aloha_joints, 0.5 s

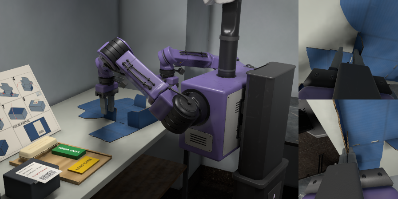R joints 89 48 102 119 -41 -124 24, 417 -140 912, 0 1 -100, 100 2 0, 6. L joints 127 9 41 76 -17 -80 65, 571 82 897, 0 0 -100, 4 -100 0, 31. Torso joints 639. Base. Camera -559 1136 1475, 61 -72 -33, -76 -65 1
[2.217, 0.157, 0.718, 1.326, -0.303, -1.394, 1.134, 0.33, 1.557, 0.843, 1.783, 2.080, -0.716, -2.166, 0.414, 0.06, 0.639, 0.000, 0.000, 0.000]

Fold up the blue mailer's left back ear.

[2.146, 0.063, 0.716, 1.262, -0.309, -1.340, 1.147, 0.34, 1.561, 0.836, 1.776, 2.077, -0.716, -2.173, 0.420, 0.00, 0.639, 0.000, 0.000, 0.001]
